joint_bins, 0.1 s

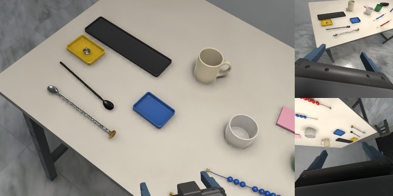R joints -10 70 55 138 -92 89 20, 494 -501 272, 73 17 -66, -26 97 -3, 110. L joints 59 34 -36 126 -108 80 6, 678 23 221, 40 -70 -58, -90 -43 -11, 110. Torso joints 467. Camera 238 -400 922, 57 -5 -82, 4 -100 9

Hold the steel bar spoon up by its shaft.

130 129 124 126 129 121 139 162 128 122 126 117 137 123 111 162 128
